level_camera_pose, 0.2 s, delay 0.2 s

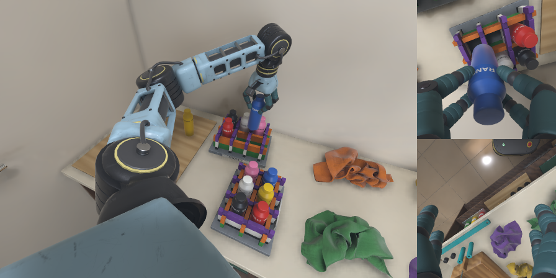R 421 291 -180, 0 100 0, -47 0 88, 112, tips 19 -66 131, 19 66 131, -19 66 131, -19 -66 131. L 172 380 546, 4 98 17, -76 -8 65, 24, tips 19 19 130, 19 -21 130, -19 -20 131, -19 20 131. Base. Head 62 45. Camera 1521, 0 71 71, 100 0 0
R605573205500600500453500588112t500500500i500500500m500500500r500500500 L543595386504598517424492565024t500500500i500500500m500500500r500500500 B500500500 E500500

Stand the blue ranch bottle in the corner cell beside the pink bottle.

L549606386506598518428492569009t499488496i501521492m501522491r501479492
